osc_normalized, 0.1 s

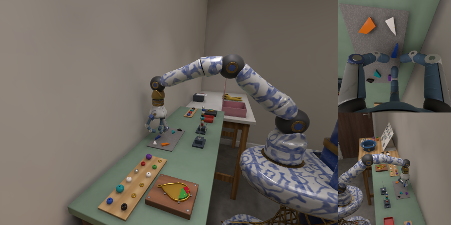R 637 -2 39, 1 0 -100, 86 -51 1, 26, tips 0 -21 132, 18 10 133, -18 10 133. Base. Camera 397 710 405, 24 -92 -32, -97 -25 1

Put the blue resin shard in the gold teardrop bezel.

[0.000, -0.001, -0.003, 0.000, 0.000, 0.000, 0.64, 0.000, 0.000, 0.000, 0.000, 0.000, 0.000, 0.000, 0.000, 0.000, 0.000, 0.000, 0.000]
